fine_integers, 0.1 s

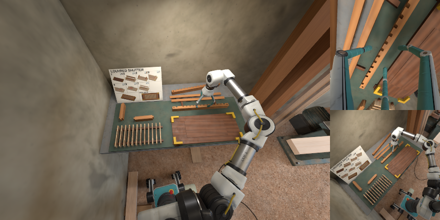R 666 -433 95, -1 0 -100, -99 14 1, 89, tips 0 -51 200, 44 25 200, -44 25 200. Base. Camera 207 -24 913, 49 -10 -86, -21 -98 0
66593,-43326,9521,20505,-23727,-169,8931,0,-5128,19975,4436,2540,19972,-4395,2542,19972,0,0,0

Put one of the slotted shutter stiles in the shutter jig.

67029,-43617,7649,20542,-23767,-11,7513,0,-4128,19875,3136,1840,19872,-3195,1842,19872,6,-1,1
